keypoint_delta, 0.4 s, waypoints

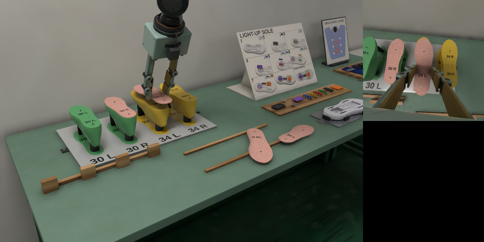R -81 414 1057, -18 92 33, 87 -1 50, 55. Camera 570, 0 45 89, 100 0 0

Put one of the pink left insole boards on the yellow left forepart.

R490512517503497507487498498
